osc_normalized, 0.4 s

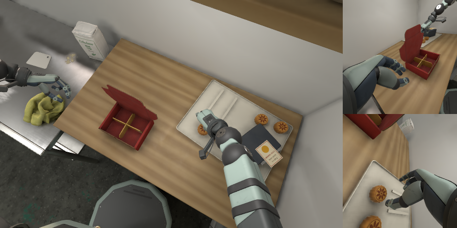R 548 -287 871, 16 -12 -98, 72 69 3, 41, tips 13 3 105, 13 78 105, 5 37 63, -8 34 55. L 507 236 946, -41 -49 -77, -76 65 0, 15, tips 12 -25 104, 20 -53 105, 5 -53 106, -8 -34 55. Base. Camera 327 -224 1522, 33 10 -94, 23 -97 -2

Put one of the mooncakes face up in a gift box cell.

[0.000, 0.000, 0.000, 0.000, 0.000, 0.000, 0.22, 0.000, 0.032, 0.000, 0.000, -0.036, -0.001, -0.001, 0.000, -0.016, 0.000, 0.000, -0.015, 0.007, -0.006, 0.002, 0.000, 0.000, 0.000, 0.62, 0.000, 0.000, 0.000, 0.000, 0.000, 0.000, 0.000, 0.000, 0.000, 0.000, 0.000, 0.000, 0.000, 0.000, 0.000]
